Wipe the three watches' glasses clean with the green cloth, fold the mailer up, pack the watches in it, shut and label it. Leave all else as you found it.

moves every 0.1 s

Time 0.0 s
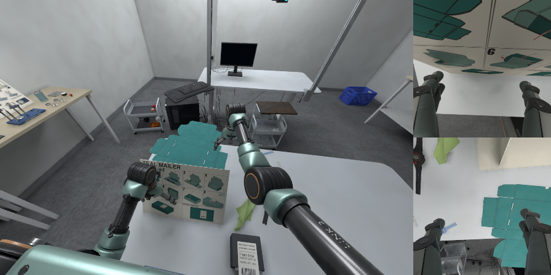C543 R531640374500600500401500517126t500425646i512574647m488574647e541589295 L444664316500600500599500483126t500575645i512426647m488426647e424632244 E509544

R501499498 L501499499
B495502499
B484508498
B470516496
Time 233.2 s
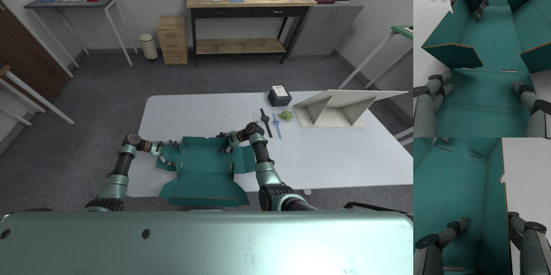C557 R519679353433573511493479597047t500467645i512531647m488531647e558624268 L455680338575566505500507400104t500561645i512440647m488441647e419625258 E500557

R501512489499500499500t500489501 L500504497499499501500
R501514486 L500506496
Rt500487502
L500506498t500502501
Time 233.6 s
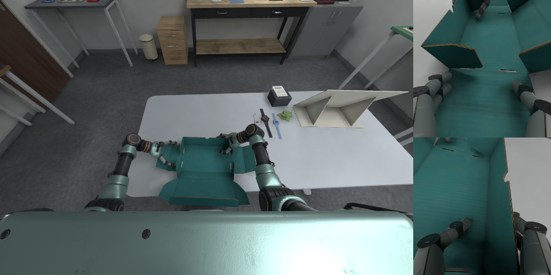C556 R519680351433573511493479598041t500473644i512532647m488531647e558625267 L455680338575566505500507400103t500560645i512440647m488438646e419625258 E500557

Rt500481504
Rt500480504i500498500 Lt500503501
R501511493500498498500t500479504 Lt500504500
R500511493501494498500i500497500
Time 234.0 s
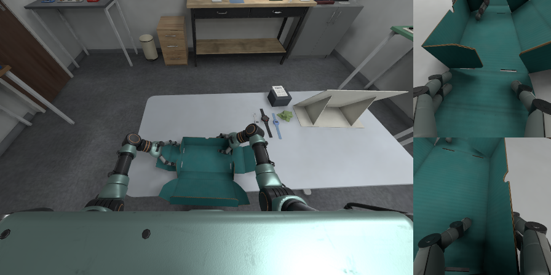C556 R519679351433574510492479597041t500473644i512532647m488531647e558625267 L455680339575566504500506400104t500560646i512440647m488439647e419625259 E500557

R499511493502491498500t500478503 Lt500504499
R499511493502490499500t500477503
R499511493503490498500 Lt500504499
R499511493503490498500t500476502i500496499 Lt500504499
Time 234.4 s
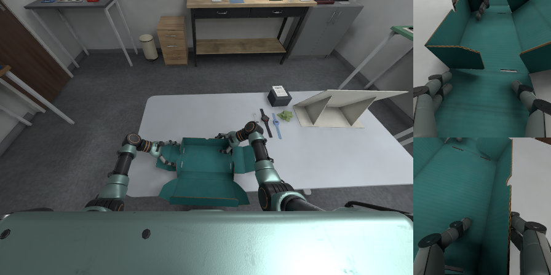C556 R518679351433574504479475595041t500473645i512532647m488531647e558623270 L455680339575566505500507400104t500560646i512440647m488439647e419625259 E500557

R499511493503490498500 Lt500505499
R499512492503490498500t500476502i500496499 Lm500500499
R499512492503489498500i500496499 Lm500500499
R499512492503489498500t500476503 Lt500505499m500499500
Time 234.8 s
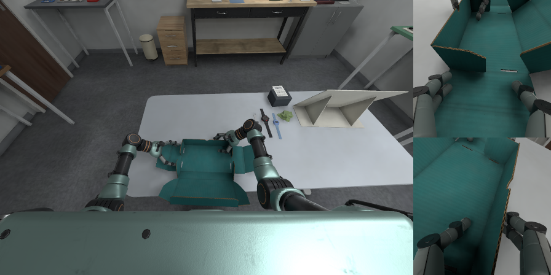C556 R518679351433574499467472590041t500472644i512530646m488531647e557622273 L455680339575566504500506400104t500561646i512440647m488439646e419625259 E500557

R500512492502491499500 Lm500500501
R500512492501495499500t500475502i500497500
Rt500475502
Lt500505499
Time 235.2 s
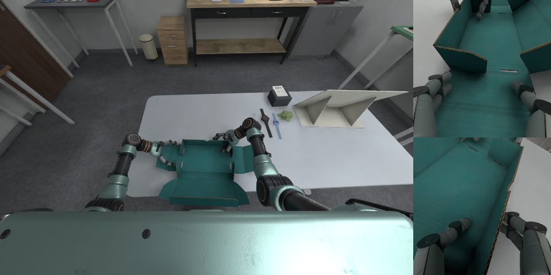C556 R517679351434575496462471588042t500472644i512531646m488531647e557621275 L455680339575566505501507400105t500561645i512440647m488439646e419625258 E500557

hold
Rt500475502 L498498497t500499500i500501500m500502500
Ri500496500 L494481497500499501500t500492501i500505501m500507501
L484469496500496500500t500484502i500510501m500512502
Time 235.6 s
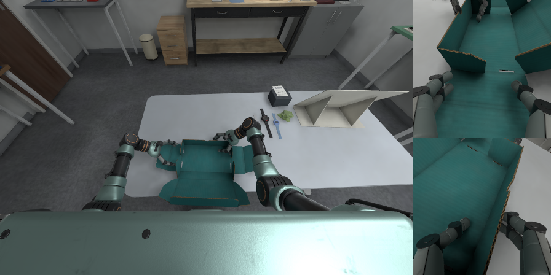C557 R517678351434575496462471588042t500471644i512530646m488531647e557621275 L454677338574567505501506400102t500560646i512441647m488441647e417625256 E500557

Rt500475502 L470474492501491499500t500484501i500511501m500512501
L459485490501488498500t500506499i500497499m500496499
L454491490502488497500
L452493493502491498500
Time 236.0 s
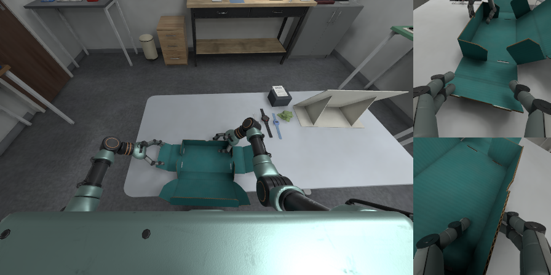C556 R517678351434575496462471588042t500471644i512530647m488531647e557621275 L437669334574564518517508402098t500558646i512443647m488443647e402620247 E500557

Ri500497500 L452496497501495499500
L460504500
L473518501
L490528500
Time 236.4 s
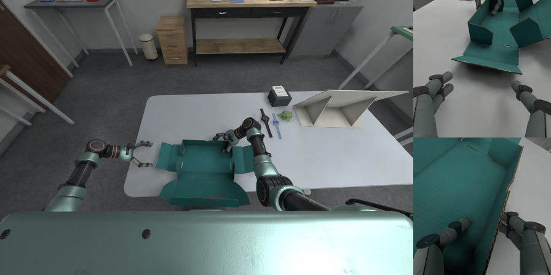C556 R517678351434575496462471588042t500471644i512530647m488531647e557621275 L422673335574564521520508402101t500560645i512442647m488442646e393614247 E500557

L507527500
Ri500498500 L513519500
hold
R502513492 L503502499
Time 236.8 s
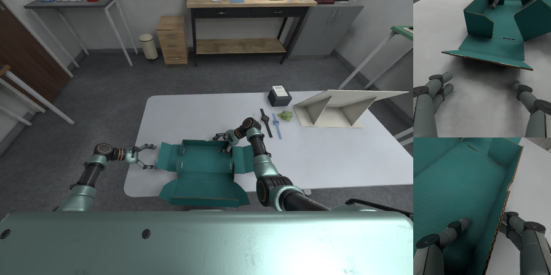C556 R517678351434575496462471588042t500471644i512530647m488531647e557621275 L425680335574564521520508402101t500560645i512442647m488442646e398617249 E500557

hold
hold
L511499500
Rt500476503 L520499499t500499500i500501500m500501500
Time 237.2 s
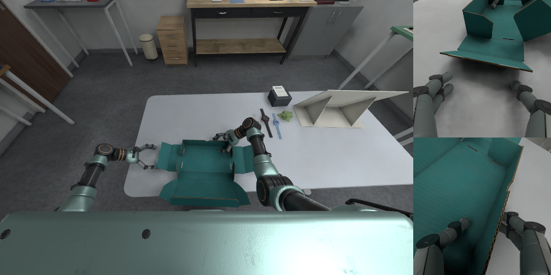C556 R518678351434575496462471588042t500471644i512530647m488531647e557621275 L428680334574564521520508402101t500560645i512442647m488442646e399618248 E500557

L525500498
L523500497t500497500i500502500m500502500
Ri500498500 L522500496t500494501m500503501
Rt500476502 L522499497501499500500t500488501i500507501m500508501
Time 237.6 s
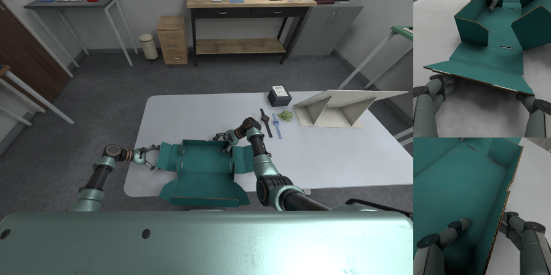C556 R517678351434575496462471588042t500471645i512530647m488531647e557621275 L435680333574564521520508402097t500557646i512443647m488443647e403620246 E500557

L516494497t500478500i500516501m500517501
Ri500498499 L509488496500500500500t500475498i500519500m500519500
L508482496t500470494i500524498m500523498
L509480496i500518497m500518497
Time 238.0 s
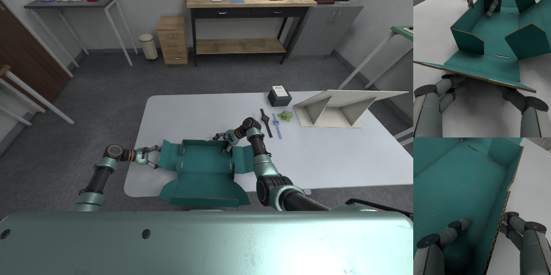C556 R517678351434575496461471588043t500471645i512531646m488531647e557621275 L441675331574564521520509402041t500525643i512467646m488467646e403621242 E500557

L511482497500501500500t500521501i500490500m500489500
Ri500498500 L512485497499503500500t500517504i500495501m500495501
Rt500477502 L514487497499506499500t500526503i500488501m500488501
Rt500479502 L515489498498507499500t500512501i500499500m500499500
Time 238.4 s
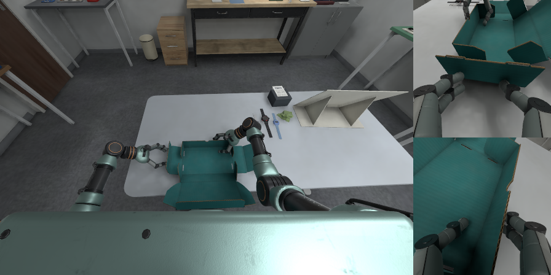C556 R518678351434575495461471588045t500468645i512531647m488531647e557621276 L444670331575564518516509402060t500539645i512461647m488462647e403621242 E500557

Rt500480502 L515491498497508499500t500512500i500498500m500497500
Rt500481502 L516492498497508500500t500501500i500503500m500502500
Rt500482503 L515494497496508500500t500492499i500506499m500506499
L515495498496508500500t500480498i500513498m500514498
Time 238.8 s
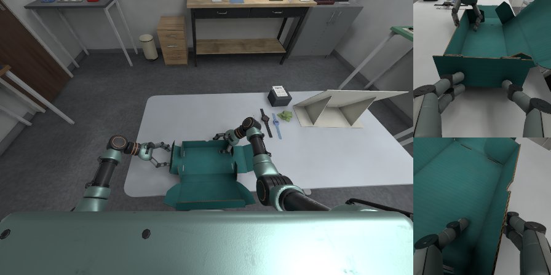C556 R518678351434575495461472588045t500468645i512531647m488531647e557621276 L450666329576564505504504400061t500541645i512462646m488464646e407622246 E500557

Rt500483503 L513497498495509500500t500469493i500522495m500522495
Rt500484503 L512498498495510500500t500467490i500527494m500524494
L509499498498511500500t500510502i500493502m500491502
L505501499502513500500t500517506i500486505m500487504
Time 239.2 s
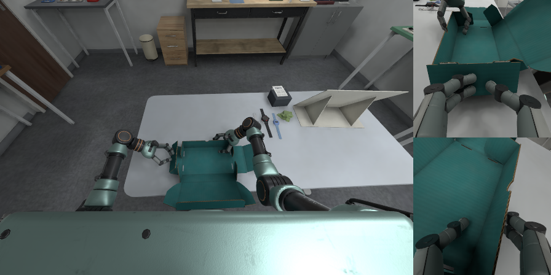C556 R518678350434575495461472588045t500469645i512531647m488531647e557621276 L454665328576564494492500400015t500514640i512482643m488482643e412624253 E500557

Rt500485503 L500502499506515501500t500524506i500474505m500480504
L499503500508515500500t500505501i500487502m500488503
Rt500485502 L499505498509509500500t500508500i500483500m500480502
L501505497509501499500t500504500i500491500
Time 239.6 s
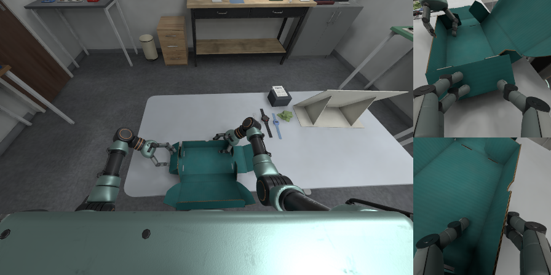C556 R518678350434575494461472588045t500469645i512531647m488531647e557621276 L452666327574566488475511404057t500536645i512456648m488469646e413623256 E500557

Ri500497499 L502505495508497498500t500509500i500492499m500475501
Rt500486502 L503504496507496497500t500505500i500502499m500479500
L503504496506496497500t500508500i500500499m500479499
Rt500486503i500496500 L503504496506495498500t500507500m500485499
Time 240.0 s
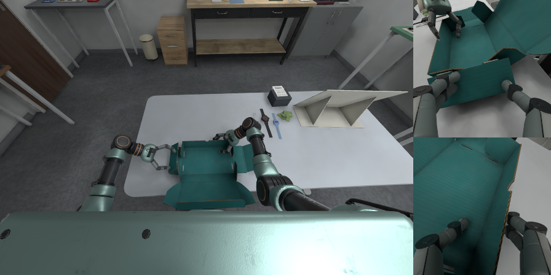C556 R518678350434575495461472588044t500469644i512532646m488531647e557621276 L453668326577564497480520404075t500543646i512454647m488448646e410624248 E500557

L503504496505495498500t500507500i500497500m500488499
L503503497504495498500t500507500i500495500m500497499
Rt500487503 L505503496503495498500t500509500i500495500m500506501
Ri500495499 L505503496503495498500t500510500i500494500
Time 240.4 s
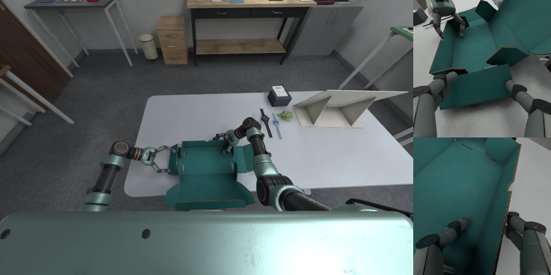C556 R518678350434575494461472588044t500469645i512531647m488531647e557621276 L453669324578562507487527405089t500552645i512449647m488442646e408623242 E500557

L505504496503495498500t500510500i500495500m500505501
L504504496503495498500t500509499i500495500m500501500
Rt500487503 L503503496503495498500t500510499i500495500m500498500
L502503497503496499500t500507499m500497500
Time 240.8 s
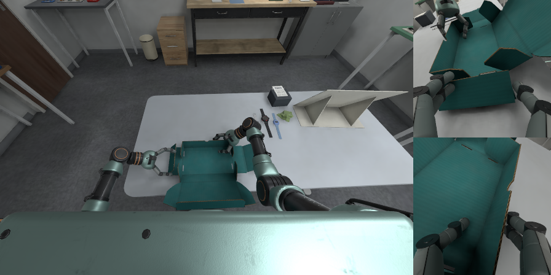C556 R518678350434575495461472588044t500470645i512531647m488531647e557621276 L454670322579560514494531405103t500563645i512443647m488443646e407623236 E500557

L502503497502496499500t500503500i500495500m500495500
Rt500487503i500495499 L503503498502497499500t500498501i500497500
Rt500488503 L503503497502497499500t500500501i500494500m500493500
L502503497502497499500t500500501i500497500
